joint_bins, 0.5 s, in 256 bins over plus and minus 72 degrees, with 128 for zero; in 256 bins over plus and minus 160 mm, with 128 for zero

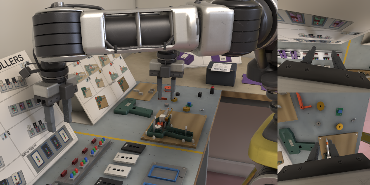R joints 87 36 -108 110 -99 72 -37, 385 -122 68, 0 0 -100, -92 -39 0, 31. L joints 91 51 -106 92 90 -74 46, 475 278 100, 0 0 -100, 11 -99 0, 52. Torso joints 414. Base. Camera -163 810 495, 54 -76 -36, -82 -58 -1

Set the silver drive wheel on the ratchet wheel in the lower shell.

122 135 124 117 125 120 135 71 128 128 128 128 128 128 128 122 128 128 128 128
